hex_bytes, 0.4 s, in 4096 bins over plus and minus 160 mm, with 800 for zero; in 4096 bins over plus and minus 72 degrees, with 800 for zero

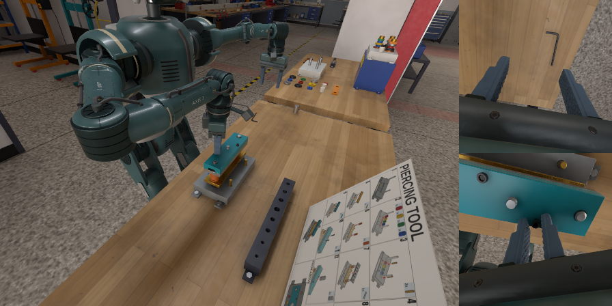R -12 412 562, 1 100 0, -4 0 -100, 16. L 203 344 981, 0 100 1, -89 0 47, 65. Base. Camera 549, 4 61 79, 100 -6 0

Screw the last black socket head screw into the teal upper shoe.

7FC8028057FF7FB406FF3800800800800800800699800800800
